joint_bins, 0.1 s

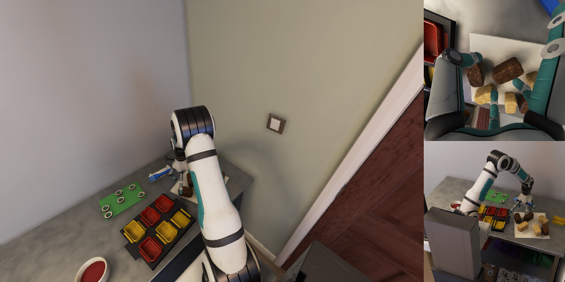R joints 24 39 99 1 42 92, 568 -218 94, 0 1 -100, -44 -90 -1, 80, tips 0 -48 146, 113 -36 129, 28 39 146, -28 39 146, -113 -36 129. Torso joints 727. Base. Camera 3 124 866, 55 -56 -62, -71 -70 0

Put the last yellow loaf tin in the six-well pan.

133 133 119 127 132 138 130 128 128 128 128 128 128 128 128 128 128 128 128 128 128 128 128 128 128 128
